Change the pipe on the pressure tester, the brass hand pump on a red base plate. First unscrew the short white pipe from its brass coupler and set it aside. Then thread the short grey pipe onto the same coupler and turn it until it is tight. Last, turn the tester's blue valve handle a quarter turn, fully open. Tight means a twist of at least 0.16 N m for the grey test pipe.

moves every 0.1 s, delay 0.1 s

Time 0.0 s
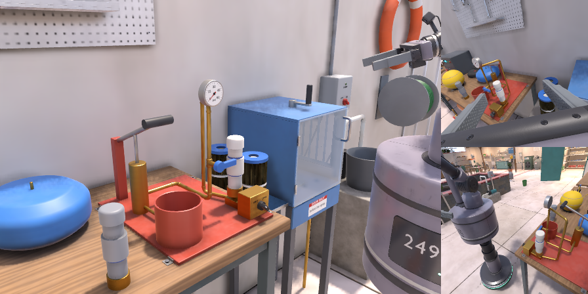C518 R606527514406530516516500599110e639457449

hold
R499501500501499500500
R496501499502498499497
R492502498505496499500
R488504496508493498500
R485506495510491497500
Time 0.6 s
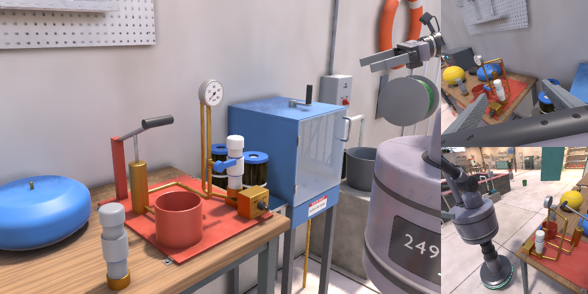C518 R603527513406531513511493599107e638457449

R482507495511489497500
R480508494512488496500
R480508494513488496496
R480507494513488496500
R481507494513488496495
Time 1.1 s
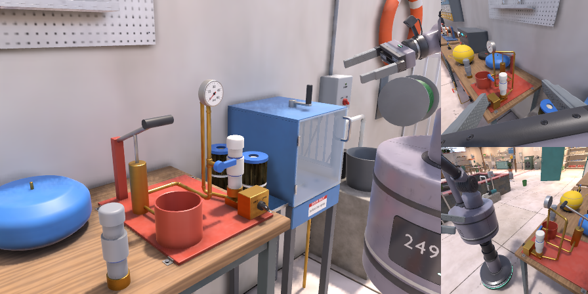C518 R594531510406535501491473596107e634457452

R481508494513488496500
R480508494512488497500
R480508494513488497500
R481508495513488496500
R481508495513489496500
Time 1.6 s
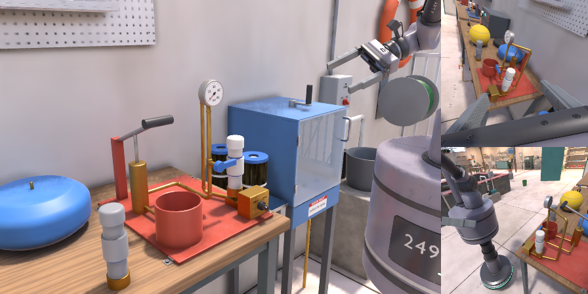C518 R583536507410543489467452581102e627457454

R481508495513489496496
R481508494513488496500
R481508495512488496500
R482508495512488496500
R482508495513488496500
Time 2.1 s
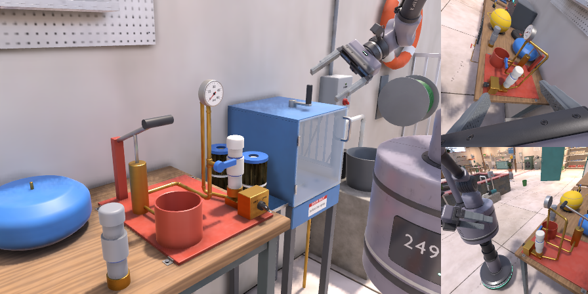C518 R572540504417553481447437557098e619455455

R481508495513489497500
R481508495513489497496
R482508496513488496500
R482508496513488496495
R481508496513489496500
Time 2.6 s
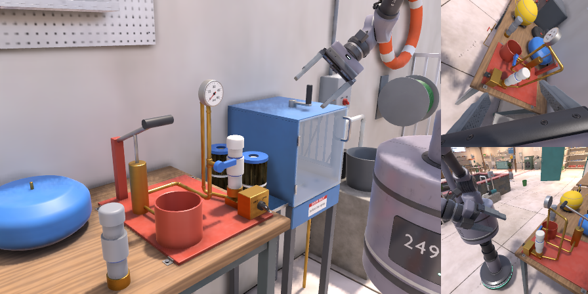C518 R561545501426564477432431525098e611454453

R481508496513489496500
R481508496513488496500
R482508496513488496497
R482508496513488497500
R481508496513488497500
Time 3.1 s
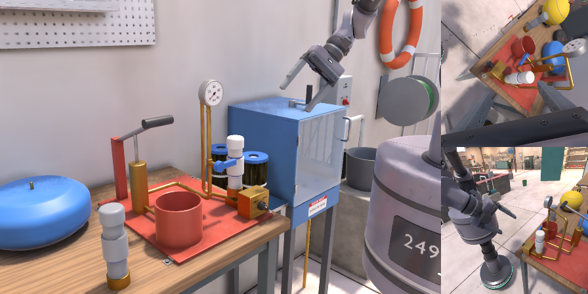C518 R551550499437575479425434491090e603452450

R481508497513489496500
R481507497513489496500
R481507496513488497500
R482508497513488497496
R482508497513489496500
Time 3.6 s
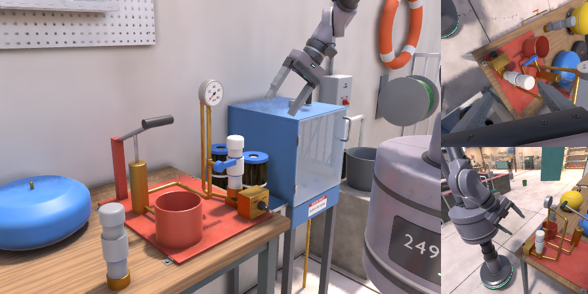C518 R539555497447584486428447455090e595450446

R481507497513489496495
R481507497513488497500
R481507497513488497500
R481507497514488496500
R481507497514488496497
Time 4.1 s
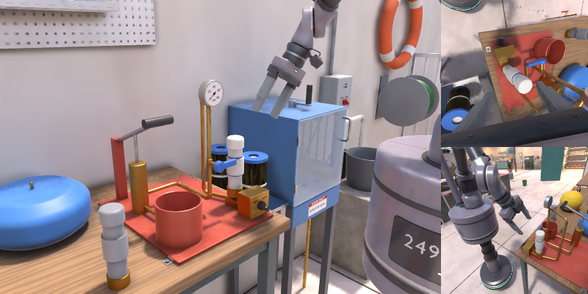C518 R528559495456590496439467429085e588449442

R480507498513489497500
R481507498513489497500
R481508498512489497500
R481509498511490497500
R484511499510492498500
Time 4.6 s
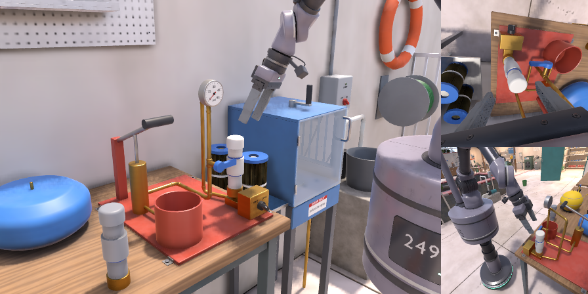C518 R518563494461592508454488412082e581450438

R487512500507494498500
R490510501504496499500
R494509502
R497506501
hold
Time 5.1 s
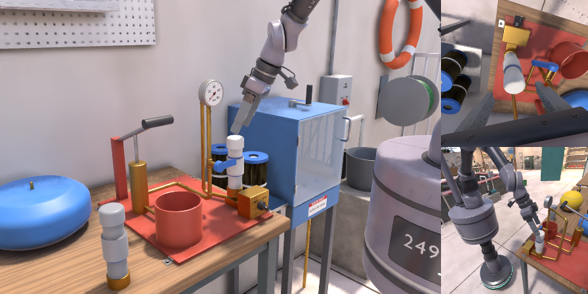C518 R511569494462592515463500407082e575453439

hold
R500501500501500500495
R499506500
R497512501500500500487
R494521502
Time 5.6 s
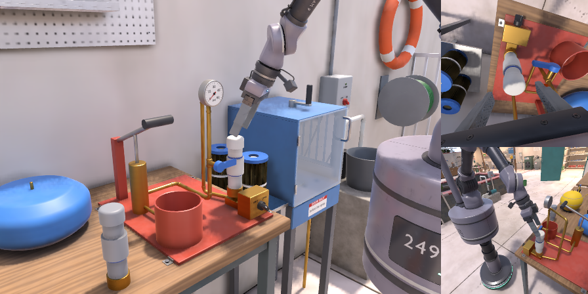C518 R511571494462591515463500407082e574453440

R492527503500500500485
R491527503
R492523503
R494516502
R497509501
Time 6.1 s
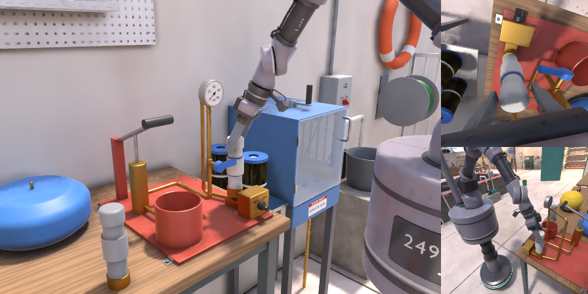C518 R507585496463592515463500407066e568462446

hold
hold
hold
R499500501500500500460
R499500501500500500460
R500500500500500500460
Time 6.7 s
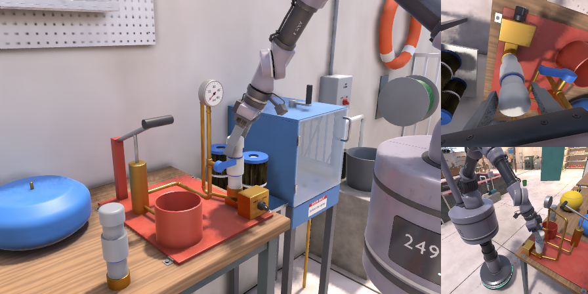C518 R506586496462591515463500407066e567464447

R500500500500500500460
R500500499500500500490
R500500499500500500490
R500500499500500500490
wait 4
R500498500
R500496500
R500496500500498500500
R500495500500494500500
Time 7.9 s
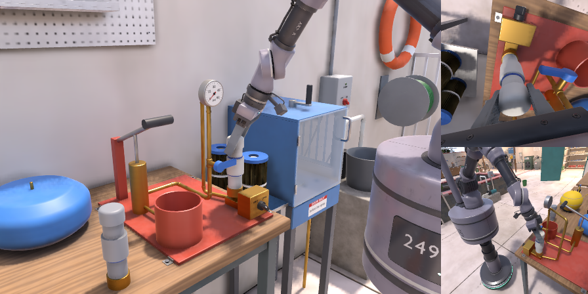C518 R506586496463591515463500407049e567464447

R500495499500488500500
R500497498500484500500
R500500498500482501500
R500500498500481501500
R500500498500481500500
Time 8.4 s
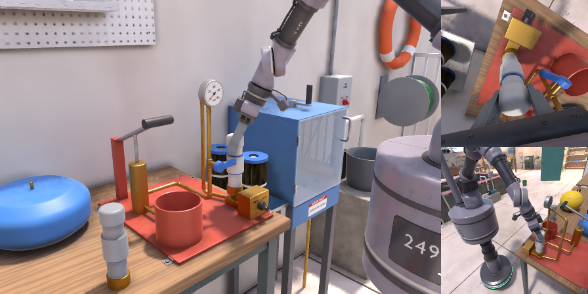C518 R506585495460591507482500402049e568465449

R500499498500481500500
R500499498500481500500
R500500499500481500500
R501500499500481500500
R501499498500482500500
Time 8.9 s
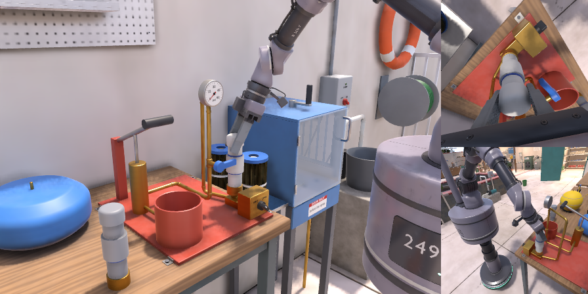C518 R506585494460591491524500403049e568469453

R500497498500482500500
R501497498500482500500
R501494499500484500500
R501491499500487500500
R500490499500492500500
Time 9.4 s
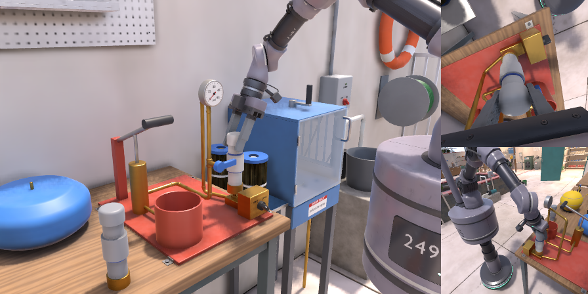C518 R506583493466591478555500417049e567474457

R500491500500497500500
R500494500500499500500
hold
hold
hold
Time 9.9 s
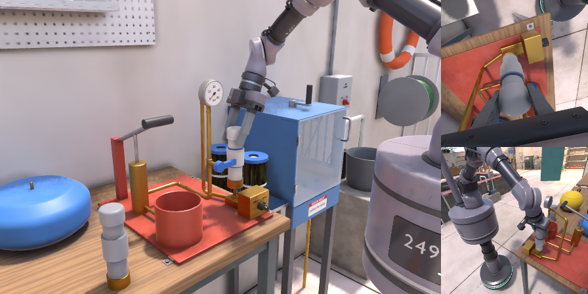C518 R507580493468592475562500421049e567473456

R501495499
R504489497
R508481494500501500500
R513472490499503500500
R519463486499504500500
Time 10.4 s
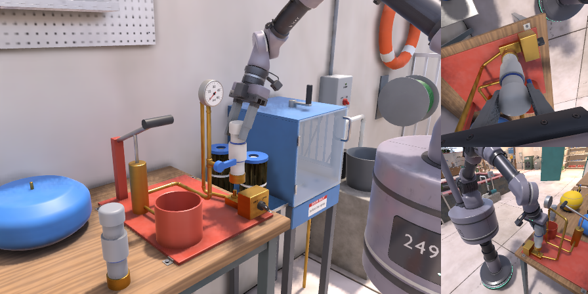C518 R509573491468591476560500420049e569469454

R523458483500504500500
R525456481500504499500
R524457480499504499500
R518462479498505499500
R510469478499505500500
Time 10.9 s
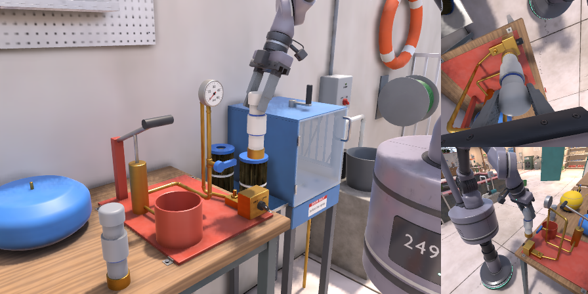C518 R521551481465591479553501415049e582450440

R496480475499505500500
R482491473499506499500
R469502471500507499500
R461509470500508501500
R458512469499508501500
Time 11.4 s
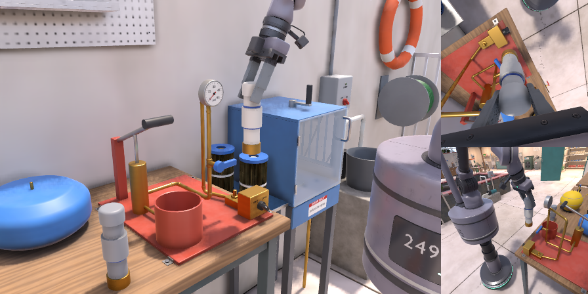C518 R513545467464592483542500409049e585443427

R457512470499508501500
R456512470500508501500
R457512469500508501500
R457511469500508501500
R457512469500508501500
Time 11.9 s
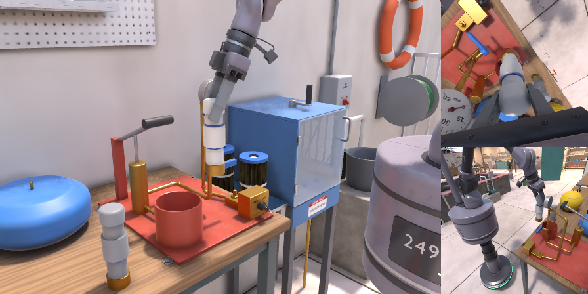C518 R491552451462592488529500404049e573446422

R457512469500508501500
R457512470500508501500
R457513472500508501500
R457515476499508501500
R457519485499508501500
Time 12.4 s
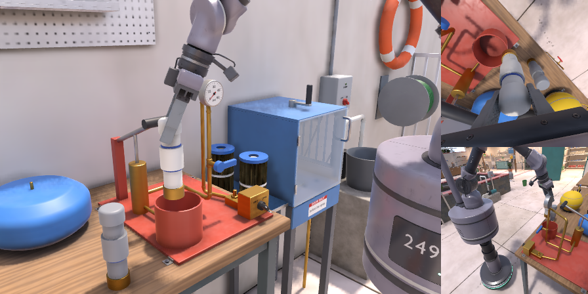C518 R465560433461592495512500401049e558454416

R457523494500508501500
R457527503500508502500
R458530510500508502500
R459532514501508501500
R459532515501508501500
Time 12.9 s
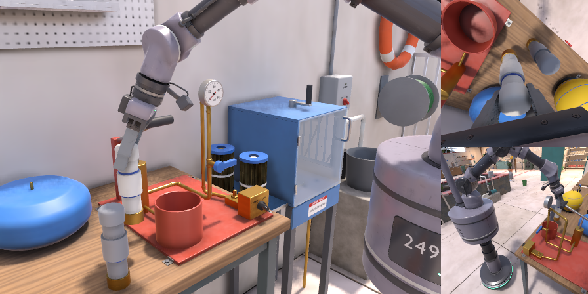C518 R444572432460592500499499400049e540473415

R464533513500507502500
R471533510500506502500
R481530508501504501500
R489526505501502501500
R494520503
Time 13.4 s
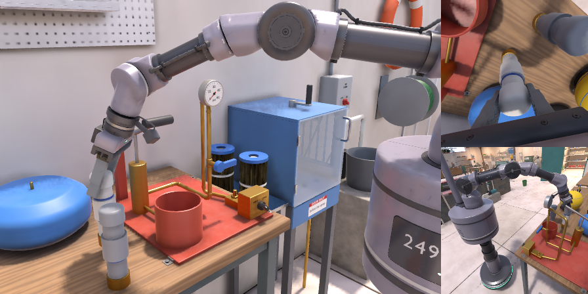C518 R426592438461592505487500401049e528504417

R498515502
R500509502
R500503501
R501501500
hold
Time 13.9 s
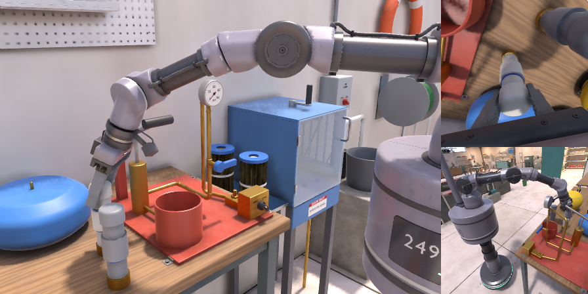C518 R425597439460591506486500401049e527511417

hold
R500502500500500500529
hold
hold
hold
hold
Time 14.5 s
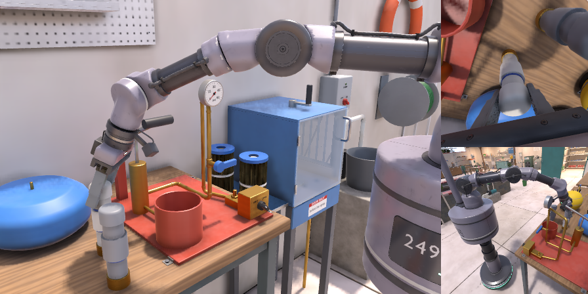C518 R425597439460591506486500401050e527511417

hold
R500499500
R501495500
R502489500500500500503
R505479499500500499500
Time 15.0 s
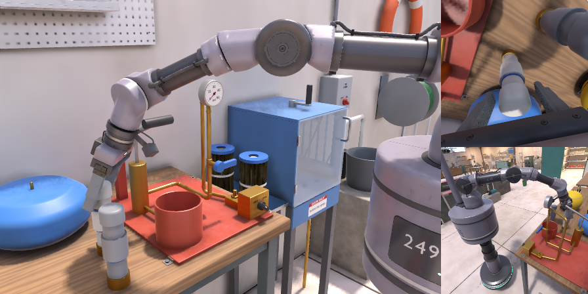C518 R425597439460591506486500401078e527510417

R510473497
R515468493500499499500
R519468487500498498500
R522475479499498497500
R523485471499498497500
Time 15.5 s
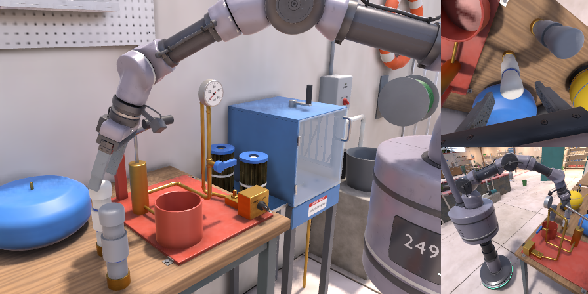C518 R432582435460592505488500401081e531491415

R522496462500497497500
R521503457500497497500
R518505460499498497500
R515505466499498497500
R510504475
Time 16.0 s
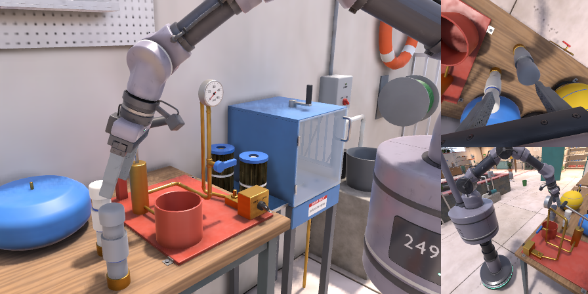C518 R443579416464593503492500400081e536476406

R506503484500498499500
R503501492
hold
hold
hold
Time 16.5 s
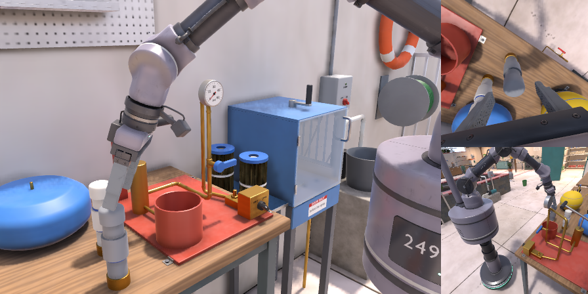C518 R447581408465594502494500400081e537474402

R498506500500500500496
R495513500500500500488
R492521501
R490528501500500500485
R490528501
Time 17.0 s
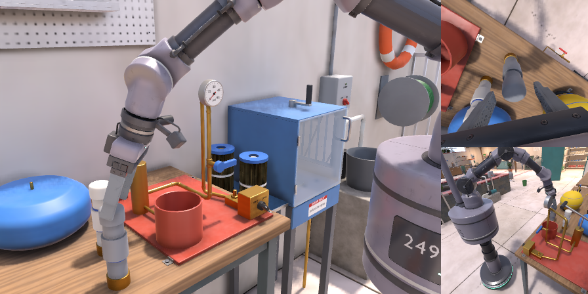C518 R444586408466594502494500400076e535479402

R491524501
R494516501
R497509501
R499504500
hold
